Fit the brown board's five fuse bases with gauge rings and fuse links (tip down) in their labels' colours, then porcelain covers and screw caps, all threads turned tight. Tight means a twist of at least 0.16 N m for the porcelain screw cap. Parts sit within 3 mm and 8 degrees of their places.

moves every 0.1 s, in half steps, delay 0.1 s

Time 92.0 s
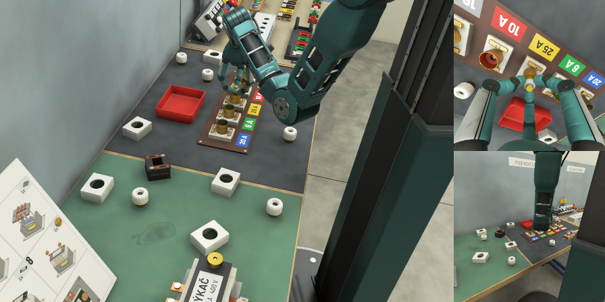C539 R521670536500600499476500403016t500484651i515508652m486508652e551638470

Ri492494496m508494496
Ri492494496m508494496
Rt500503499i496497498m504497498
R500500500500498500500t500501500i499500500m501500500
Rt500499500i501500500m499500500
R500500500500500500500t500498500i501501500m499501500
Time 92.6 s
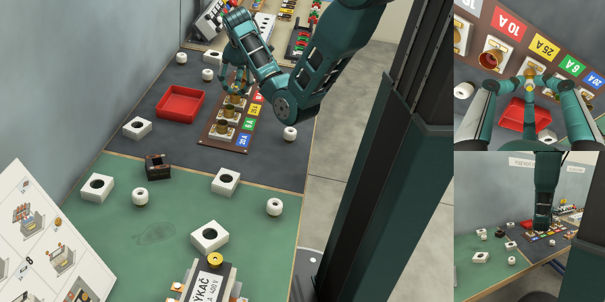C539 R521670536500600500477500403018t500483652i515509652m485509652e551638470

R500498500t500498500i502501500m498501500
Rt500497500i502501500m498501500
R500490500t500495500i504503500m495503500
R500480500t500495500
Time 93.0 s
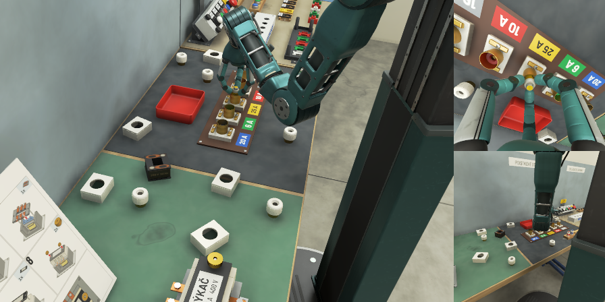C539 R521670536500600499476500403023t500480652i517510652m483510652e551638470

R510468500500506500500i503502500
R528456502500512500500i502501500
R549456505500520500500t500499500
R569470508500530500500
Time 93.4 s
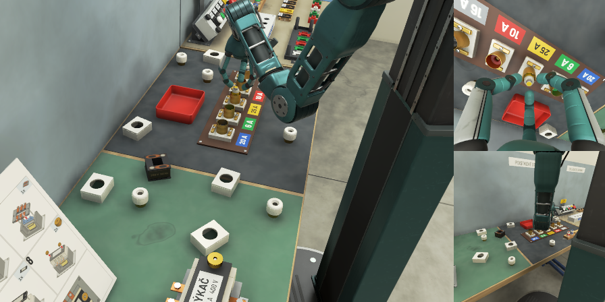C539 R525662537500600500470500405031t500476652i521512652m479512652e551637473

R581484508500536500500
R583492508499536498500
R583498508499536498500
R583500508500536500500
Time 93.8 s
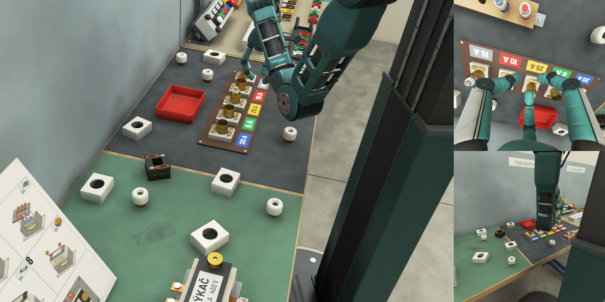C539 R542659539500600500446500416032t500475652i521512652m479512652e556638474

R581502508502534499500
R578506507501534497500
R572512506499532498500
R559518505500526500500
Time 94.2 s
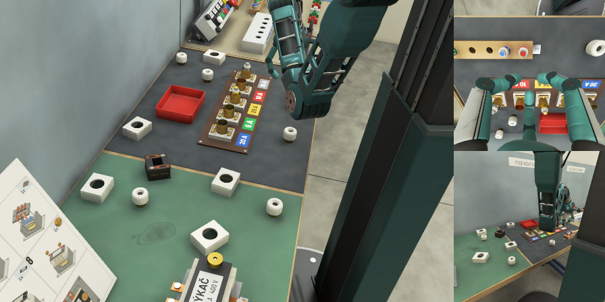C539 R560660540500600500426500433032t500475652i521512652m479512652e561638475

R539520504502516499500
R516522501
R503516501499502498500
hold
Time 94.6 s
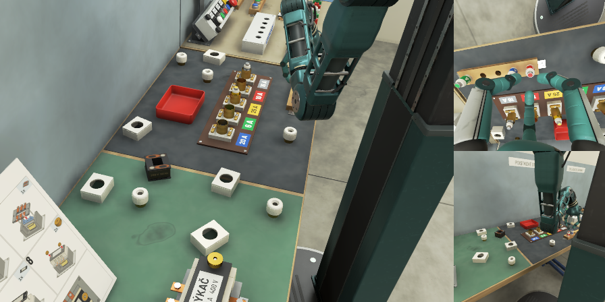C539 R567664541500600500420500441032t500475652i521512652m479512652e562638474

hold
R500500500
hold
R499508498
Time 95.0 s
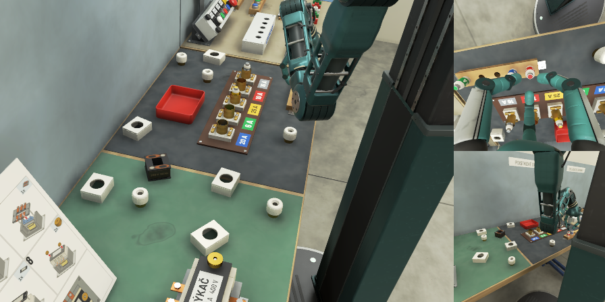C539 R567664541500600500419500441032t500475652i521512652m479512652e562638474

R499522498501500502500
R499534498
R500540500
R500534500
